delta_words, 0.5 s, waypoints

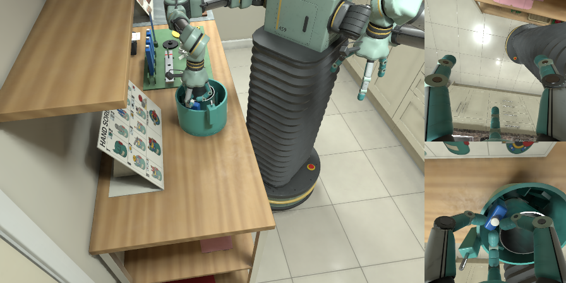R -88 752 867, -9 99 -4, 38 8 92, 23, tips 0 -26 136, 16 8 129, -13 4 130. L 432 581 759, 0 100 0, -74 0 67, 142, tips 0 82 147, 71 -41 147, -71 -41 147. Base. Camera 1780, -2 75 66, 100 3 0

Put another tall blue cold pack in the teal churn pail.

R left 53 up 47 away 92 tipaway 2 cw 9 tipright 5 open 7t500503497i504504504m493507503 L right 0 B500500500
